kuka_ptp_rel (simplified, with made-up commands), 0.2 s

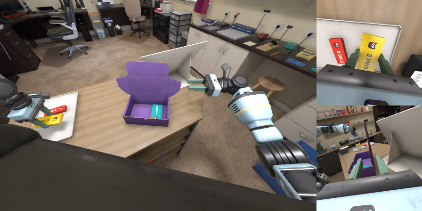R joints 71 18 -32 61 121 -80 -77, 583 -54 171, -13 99 -6, 99 13 -2, 40. L joints 89 103 -82 108 90 -75 -61, 307 587 69, 1 0 -100, -91 -41 -1, 54. Torso joints 455. Base. Head 12 51. Camera 158 16 505, 62 13 -78, 21 -98 0

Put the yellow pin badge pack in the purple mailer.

R: PTP_REL {A1 -0.04, A2 0.12, A3 0.04, A4 0.40, A5 0.01, A6 0.10, A7 0.19}
L: PTP_REL {A1 0.48, A2 -3.10, A3 4.68, A4 6.19, A5 -0.69, A6 -5.13, A7 22.12}
L: GRIP(46.7)
